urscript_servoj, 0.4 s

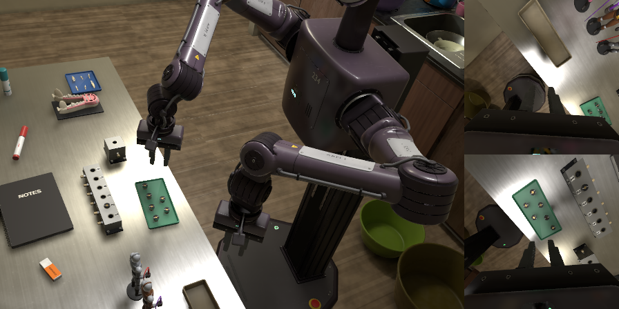R joints 122 1 -129 84 -59 36 104, 511 -16 130, -3 -6 -100, 92 -39 0, 25. L joints 137 61 -137 119 -76 16 -164, 413 303 144, 0 0 -100, 82 -57 0, 25. Torso joints 698. Camera 746 836 1002, -34 -65 -68, -93 33 15
servoj([2.1206, 0.0090, -2.2533, 1.4629, -1.0301, 0.6324, 1.8168]) # right
rq_move(198) # right
servoj([2.3913, 1.0646, -2.3832, 2.0839, -1.3350, 0.2780, -2.8542]) # left
rq_move(198) # left
set_torso([0.698])

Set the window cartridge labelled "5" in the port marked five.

servoj([1.9089, -0.1961, -2.2196, 1.2545, -1.0585, 0.5120, 1.4467]) # right
servoj([2.3900, 1.0618, -2.3819, 2.0848, -1.3338, 0.2787, -2.8511]) # left
